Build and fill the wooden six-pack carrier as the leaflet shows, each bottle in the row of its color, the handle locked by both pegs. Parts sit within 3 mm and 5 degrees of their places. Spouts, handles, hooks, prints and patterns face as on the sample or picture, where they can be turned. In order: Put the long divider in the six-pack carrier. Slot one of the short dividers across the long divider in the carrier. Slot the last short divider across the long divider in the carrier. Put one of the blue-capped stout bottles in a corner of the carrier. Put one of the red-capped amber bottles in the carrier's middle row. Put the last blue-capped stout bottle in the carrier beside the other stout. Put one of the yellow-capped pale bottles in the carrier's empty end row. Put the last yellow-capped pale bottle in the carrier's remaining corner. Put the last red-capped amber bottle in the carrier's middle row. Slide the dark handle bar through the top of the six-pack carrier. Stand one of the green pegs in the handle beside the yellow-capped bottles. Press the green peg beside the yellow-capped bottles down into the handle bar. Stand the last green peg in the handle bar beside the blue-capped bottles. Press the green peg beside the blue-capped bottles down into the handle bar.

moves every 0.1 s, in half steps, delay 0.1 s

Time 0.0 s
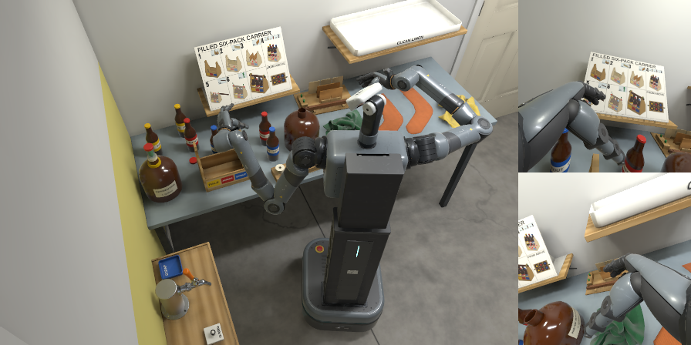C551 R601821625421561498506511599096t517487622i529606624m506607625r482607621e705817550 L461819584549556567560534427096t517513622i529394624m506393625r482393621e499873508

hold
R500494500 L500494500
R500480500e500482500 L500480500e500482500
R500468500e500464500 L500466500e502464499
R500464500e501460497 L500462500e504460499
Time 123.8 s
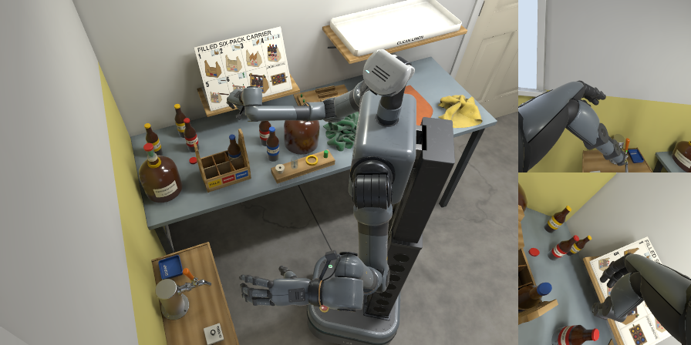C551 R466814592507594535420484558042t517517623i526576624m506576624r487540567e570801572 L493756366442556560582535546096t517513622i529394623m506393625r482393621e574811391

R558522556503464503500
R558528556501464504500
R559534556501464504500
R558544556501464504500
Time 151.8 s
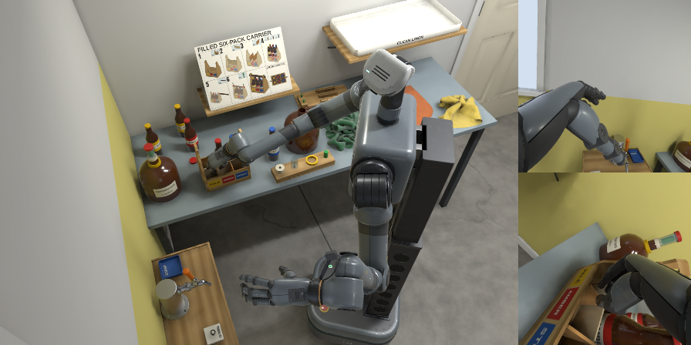C551 R435867550486593535407500464012t517533623i525561625m506561625r487540567e548797557 L493756366442556560582534546096t517513622i529394623m506393625r482393621e575810391

hold
hold
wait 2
R500486500t500494501i501506500m500506500
R500468500t500488500i501511500m500511500
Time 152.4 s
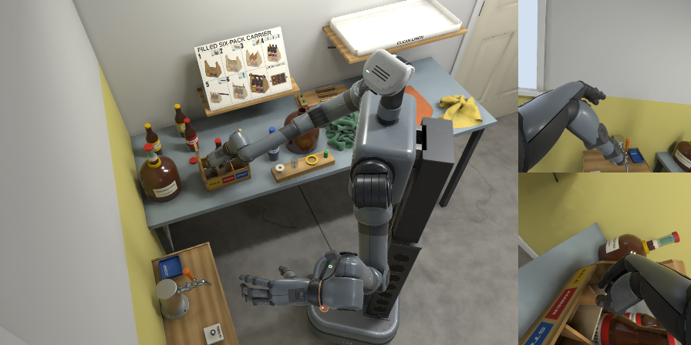C551 R435866550487593535407500464012t517533623i525562625m506561625r487540567e548797559 L493756366442556560582534546096t517513622i529394623m506393625r482393621e575810391

R500442500t500485500i501514500m500515500
R501420502
R506402504e509480544
R513394508498504501500e512478547
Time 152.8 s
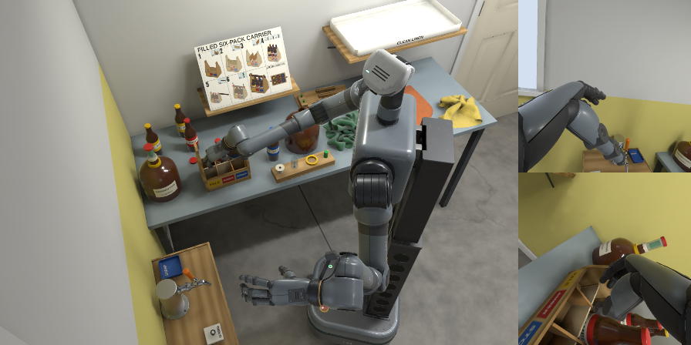C551 R435852551486593535407500464042t517518623i526576625m506576625r487540567e550794566 L493756366442556560582534546096t517513622i529394623m506393625r482393621e575810391

R527396516498506501500
R540402524499508503500
R559418535497512503500
R573434545496516506500
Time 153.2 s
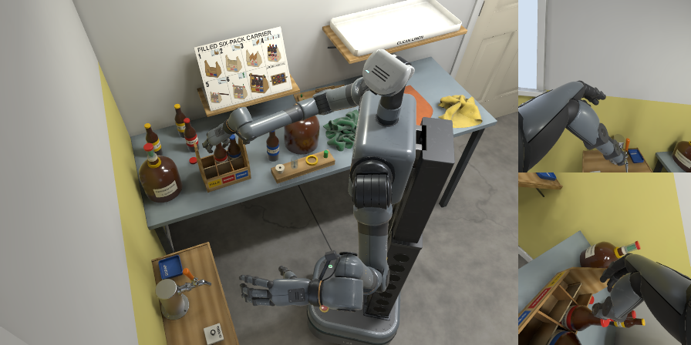C551 R440833553486593534405498467044t517517623i526577625m506577625r487540567e555792573 L493756366442556560582534546096t517513622i529394623m506393625r482393621e575810391

R584454553496518506500
R591468555496520506500
R594476556496520508500
R594482558496520508500
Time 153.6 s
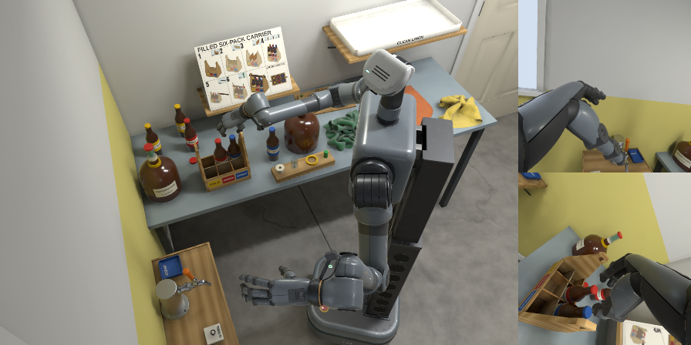C551 R460821565486593533402491482044t517517623i526577625m506577625r487540567e577793584 L493756366442556560582534546096t517513622i529394623m506393625r482393621e575810391

R594484558496520508500
R594486556496520508500
R594494556499520509500
R594508556499520509500
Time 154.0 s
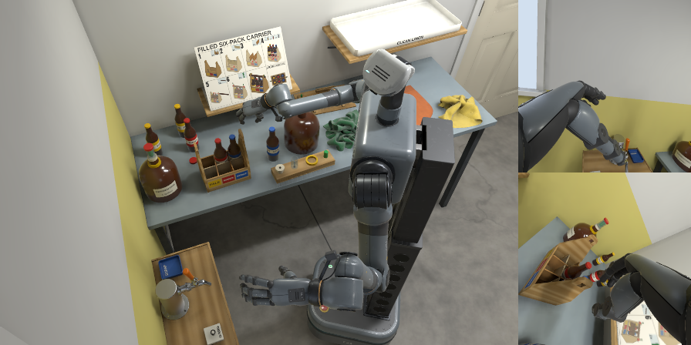C551 R480817577484593532401484496044t517517623i526577625m506577625r487540567e600791587 L493756366442556560582534546096t517513622i529394623m506393625r482393621e575810391

R586536553498518507500e604494483
R573562545499516504500e588502472
R548578530499512504500e559514463
R526582519
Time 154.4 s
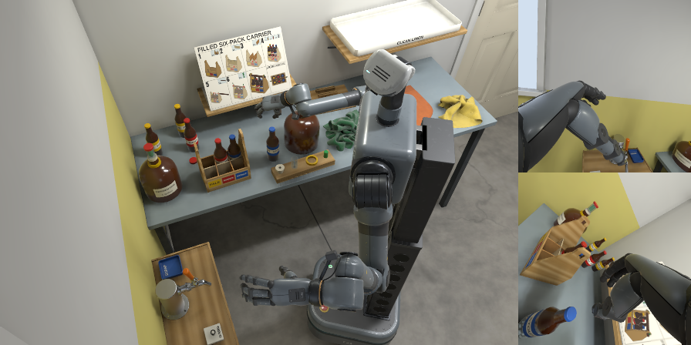C551 R496824587483593533402480508044t517517623i526577625m506577625r487540567e616791584 L493756366442556560582535546096t517513622i529394623m506393625r482393621e574811391

R510566509
R503542503
R500520500500502500500
hold
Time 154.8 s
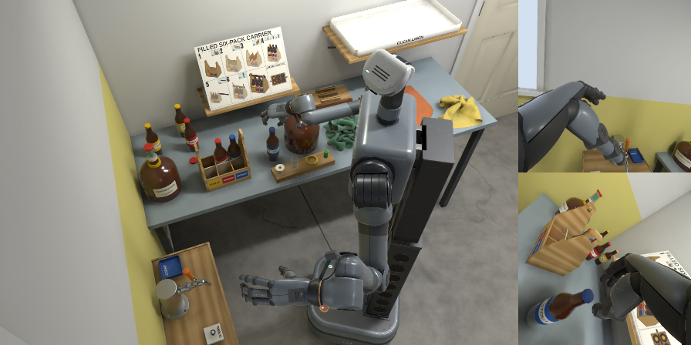C551 R499838589483593533403479510044t517517623i526577625m506577625r487540567e620795578 L493756366442556560582534546096t517513622i529394623m506393625r482393621e575810391

hold
hold
hold
R498508494t500505500i499494500m500495500
R496518489502498499500
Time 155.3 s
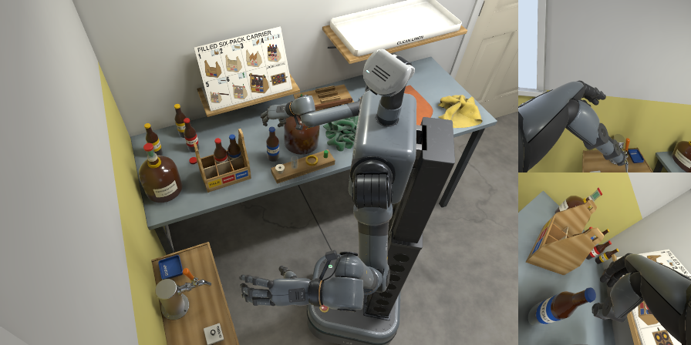C551 R499838589483593533403478511044t517517623i526576625m506577625r487540567e620796577 L493756366442556560582534546096t517513622i529394623m506393625r482393621e575810391

R497534491t500505500i499494500m500495500
R499544498t500504500i499494500m500495500
R500540500t500504500i499494500m500495500
R500530500t500504500i499494500m500495500
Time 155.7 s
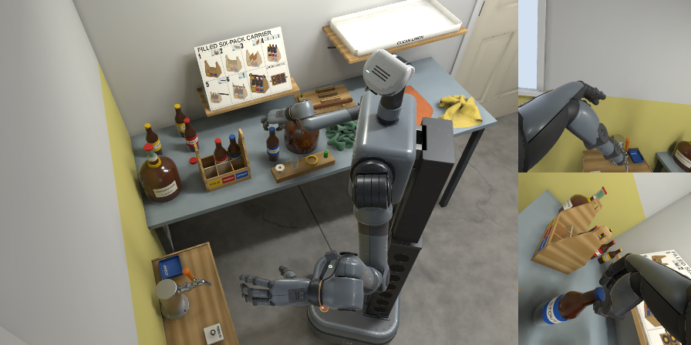C551 R499846588483593534403479510030t517523623i525568625m506570625r487540567e619799574 L493756366442556560582534546096t517513622i529394623m506393625r482393621e575810391

R502518499t500504500i500499499m500495500
Rt500504500m500501500
Rt500499500i500498500m500499500
Rt501509498i499492499m500494498r500500499
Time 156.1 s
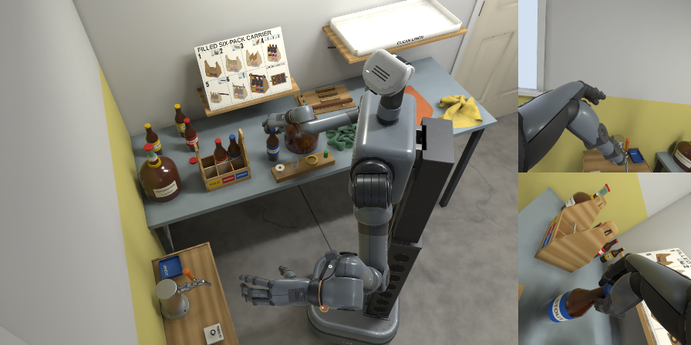C551 R499849587483593534403479510024t517526624i525566624m506567625r487540567e619800573 L493756366442556560582534546096t517513622i529394623m506393625r482393621e575810391

Rt502518494i499487497m500489496r500500497
Rt502519494
Rt502520495i499489497m500491497r500500497
Rt502519495r500500497
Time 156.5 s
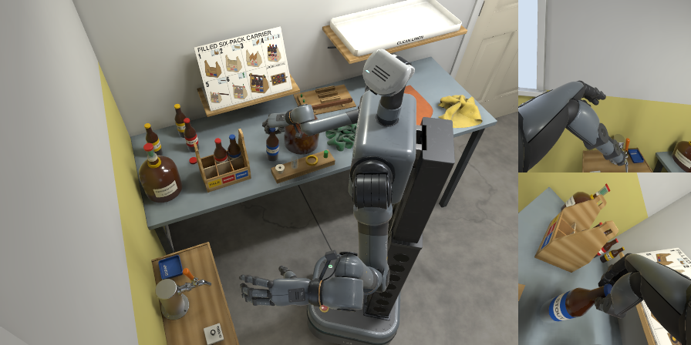C551 R499849588483593534403479510019t517528623i525563625m506565624r487541564e619800573 L493756366442556560582534546096t517513622i529394623m506393625r482393621e575810391

Rr500500497
Rm500490496r500500497
hold
Rr500501497
R501498502
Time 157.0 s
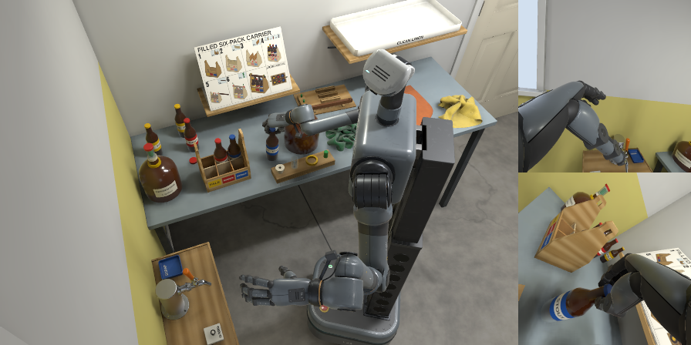C551 R499849588483593534403479510019t517528623i525563625m506565624r487541559e619799573 L493756366442556560582534546096t517513622i529394623m506393625r482393621e575810391

R501488502
R500470500m500491497r500501499
R499440496t502521493i499489496r500501499
R499416490t502523492i499487496m500490496r500501499
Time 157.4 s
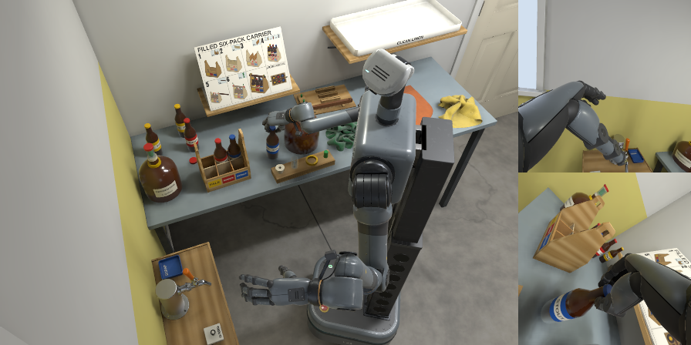C551 R499843588483593534403479510019t517528624i525563625m506565625r487542557e619798575 L493756366442556560582534546096t517513622i529394623m506393625r482393621e575810391

R497398480500502500500t503526490i499486495m500488495
R496390472t503527490i499485495e485478531
R493394462500502500500e476484527
R491400450500504500500e463496521
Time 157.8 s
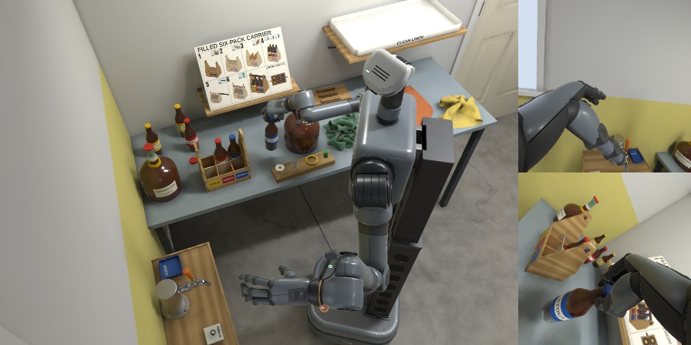C551 R498822582484593534403479511019t517528623i525563625m506564625r486543557e617793581 L493756366442556560582535546096t517513622i529394623m506393625r482393621e575810391

R488408436500504500500e448508514
R486416429500504500500e432512511
R481420426500506500500e412512509
R473420427500506500500
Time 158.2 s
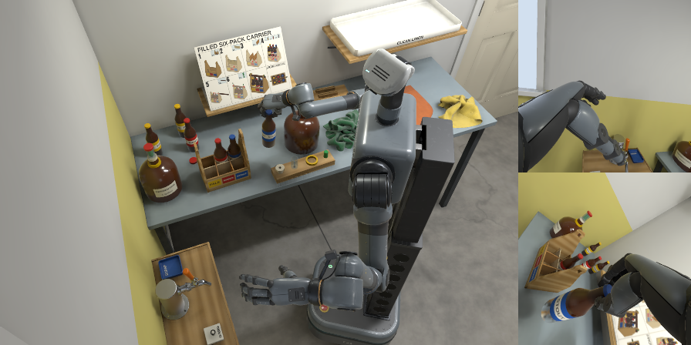C551 R495806570485593534403479514019t517528623i525563625m506564625r486543557e607795583 L493756366442556560582535546096t517513622i529394623m506393625r482393621e575810391

R463418435500506500500
R454418446500506500500
R443418458498506501500
R432416469498506501500
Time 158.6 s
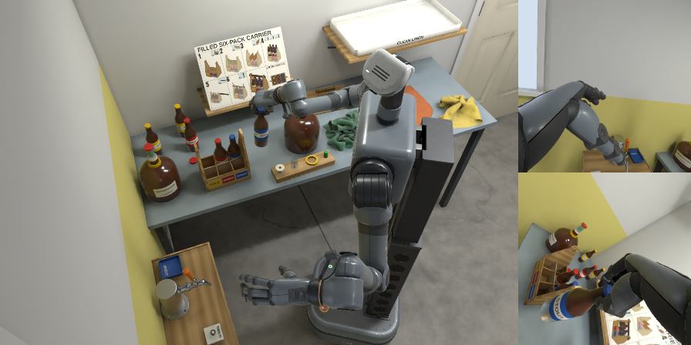C551 R487789557487593535404479519019t517528623i525563625m506564625r486543557e582796582 L493756366442556560582535547096t517513622i529394623m506393625r482393621e575810391

R426418481
R420426490501504502500
R414454496501506502500
R415490500
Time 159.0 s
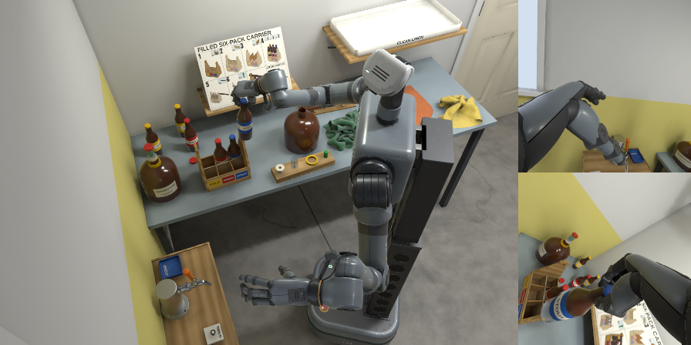C551 R470774554488593535405479523019t517528623i525563625m506564625r486543557e557789578 L493756366442556560582534547096t517513622i529394623m506393625r482393621e575810391

R437540501501502502500
R463582502499502503500
R486604503
R498606501501500502500e544532504
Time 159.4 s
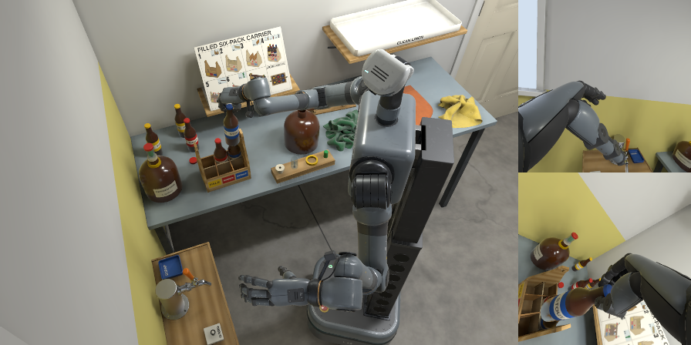C551 R457785554489593535405480525019t517528623i525563625m506564625r486543557e551788574 L493756366442556560582534547096t517513622i529394623m506393625r482393621e575810391

R502598499e542526505
R502586499e534524501
R502560499
R502536499
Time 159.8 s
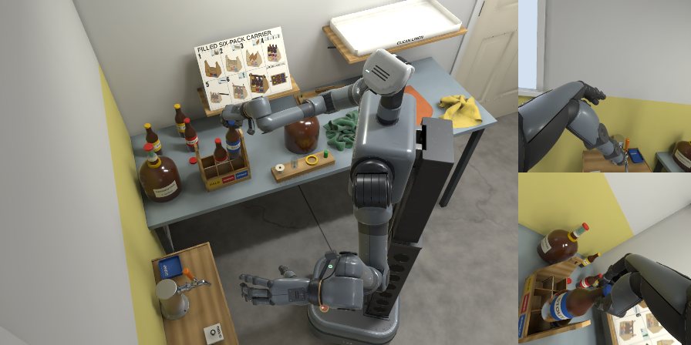C551 R457807554489593535405479525019t517528623i525563625m506564625r486543557e560795574 L493756366442556560582534546096t517513622i529394623m506393625r482393621e575811391

R502512499
hold
hold
R501496497
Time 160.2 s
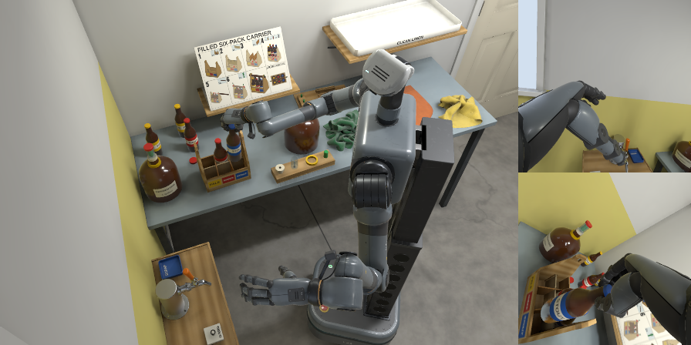C551 R458809554489593535405479525019t517528623i525563625m506564625r486543557e561795574 L493756366442556560582534546096t517513622i529394623m506393625r482393621e574811391

hold
hold
hold
hold
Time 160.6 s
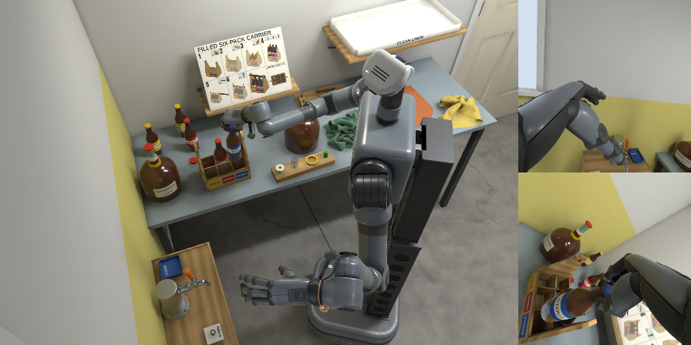C551 R457809554489593535405479525019t517528623i525563625m506564625r486543557e561795574 L493756366442556560582534546096t517513622i529394623m506393625r482393621e575811391

hold
hold
R504494499
hold
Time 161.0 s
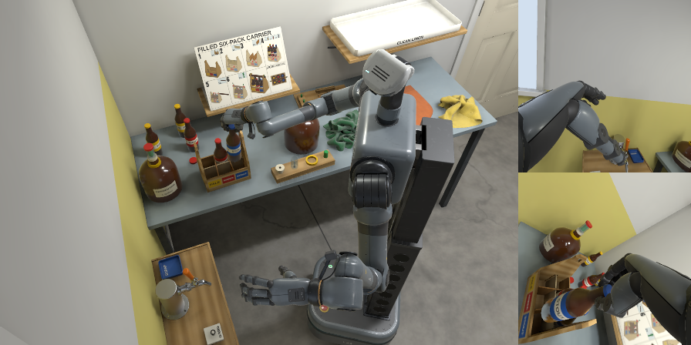C551 R457809554489593535405479525019t517528623i525563625m506564625r486543557e561795574 L493756366442556560582534546096t517513622i529394623m506393625r482393621e575811391

hold
hold
R503506503
R503516509501500497500
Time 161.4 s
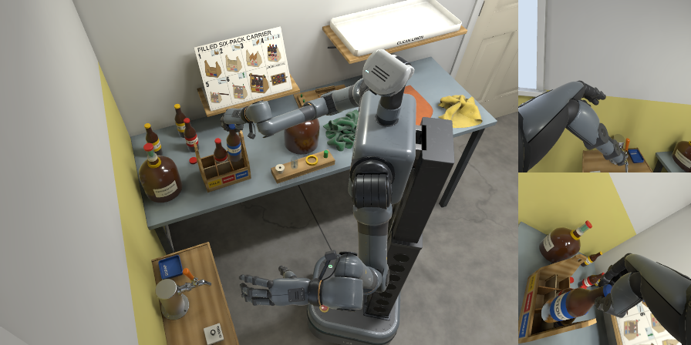C551 R458809554489593535405479525019t517528623i525563625m506564625r486543557e561795574 L493756366442556560582534546096t517513622i529394623m506393625r482393621e575811391

R504526518501500496500
R505530520501500496500
R504536518
R504538511501500497500
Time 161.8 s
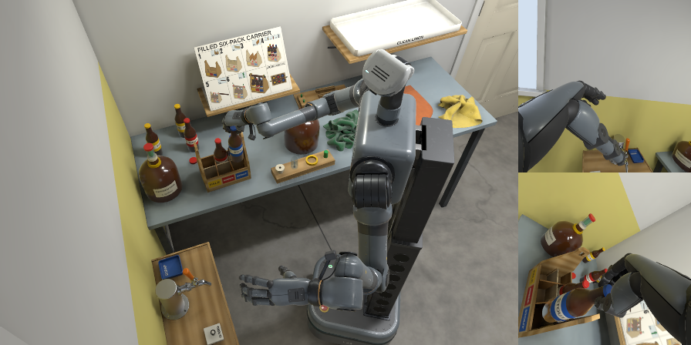C551 R458817558492593536405482525019t517528623i525563625m506564625r486543557e565797575 L493756366442556560582534546096t517513622i529394623m506393625r482393621e575811391

R502536506
R501532502
R502528499
R502522499
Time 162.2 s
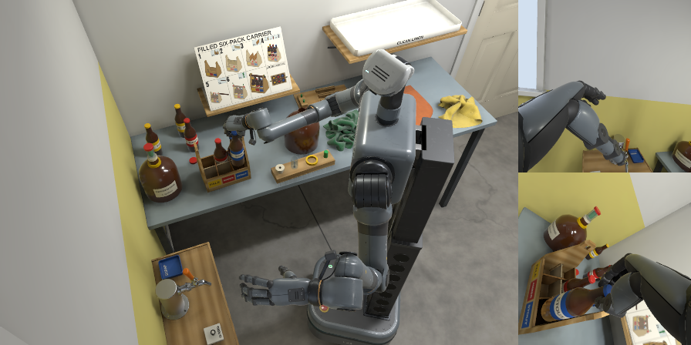C551 R459825559493593536405483525019t517528623i525563625m506564625r486543557e567798574 L493756366442556560582534546096t517513622i529394623m506393625r482393621e575811391

R500516500
R500514500e501498502
R502512499
R502506499
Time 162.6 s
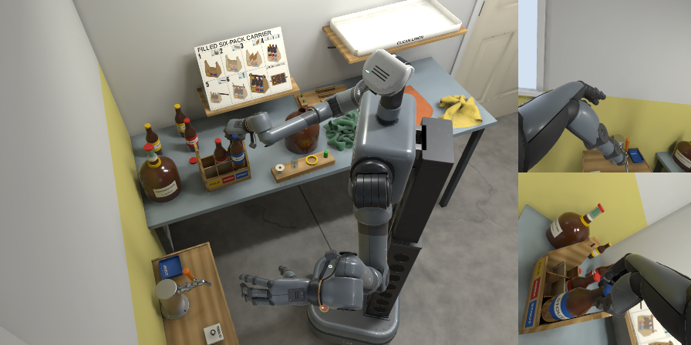C551 R459829560493593536405483525019t517528623i525563625m506564625r486543557e567798574 L493756366442556560582534546096t517513622i529394623m506393625r482393621e575810391

R501502497
hold
hold
hold
hold
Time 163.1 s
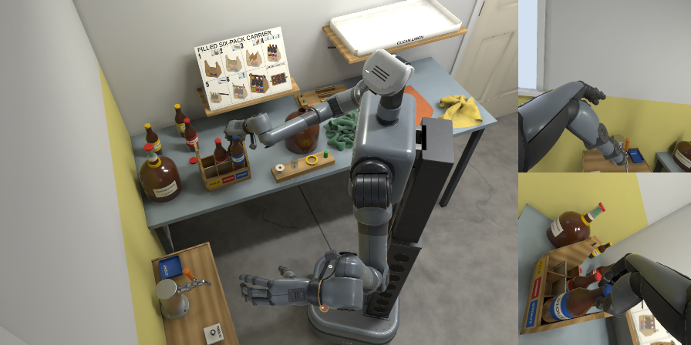C551 R458830559492593536405483525019t517528623i525563625m506564625r486543557e567799574 L493756366442556560582534546096t517513622i529394623m506393625r482393621e575810391

R500506500499500498500
R501516502497500499500
R499526503497500499500
R499534504497500499500
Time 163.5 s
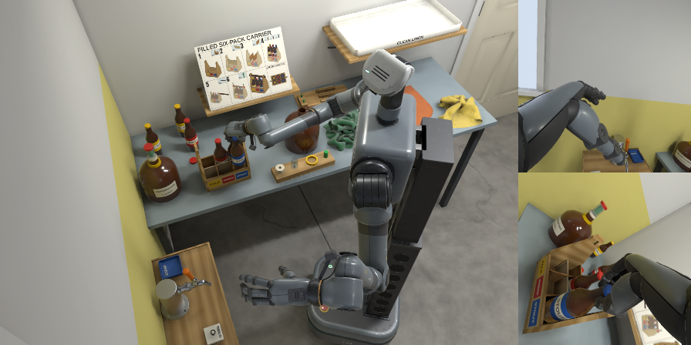C551 R458833560493593535405484525019t517528623i525563625m506564625r486543557e567799574 L493756366442556560582534546096t517513622i529394623m506393625r482393621e575810391

R503540501
R504540501498500501500
R504534499
R504526499
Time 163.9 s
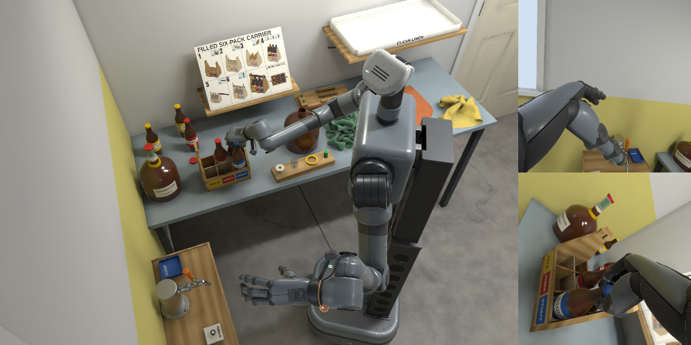C551 R458842560494594533404485525019t517528623i525563625m506564625r486543557e569801572 L493756366442556560582534546096t517513622i529394623m506393625r482393621e575810391

R502520499
R502512499
R502504499
hold
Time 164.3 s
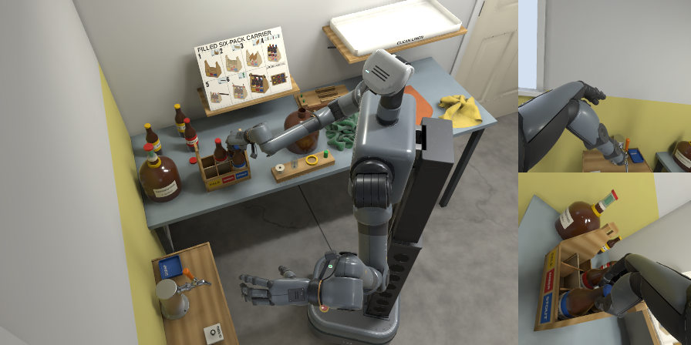C551 R459847560493594533405484525019t517528623i525563625m506564625r486543557e570802571 L493756366442556560582534546096t517513622i529394623m506393625r482393621e575810391

hold
hold
R500498500
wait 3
R502500499t501514496i499492497m500494498
Rt500499500i500499500m500499500
Ri500501500m500501500
Rt500499500i500502500m500502500
